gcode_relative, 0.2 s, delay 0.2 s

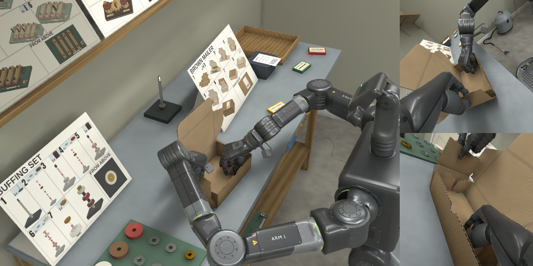R 506 12 19, 12 9 -99, 79 60 15, 0, tips 16 38 124, 16 57 126, 6 44 75, -10 40 66, -21 39 60. L 521 192 135, 1 -4 -100, -8 100 -4, 0, tips 16 -39 124, 18 -52 126, 6 -45 63, -10 -43 56, -22 -41 51. Base. Camera -55 1043 1177, 43 -64 -64, -85 -52 -4

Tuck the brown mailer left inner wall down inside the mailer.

T1 G91 G1 X-0.2 Y0.4 Z0.1 A0.0 B0.0 C0.0 S4.0
T2 G91 G1 X0.0 Y0.6 Z0.6
T2 M100 (thumb) 0.1 2.5 -0.4
T2 M100 (index) 0.0 -3.3 -0.3
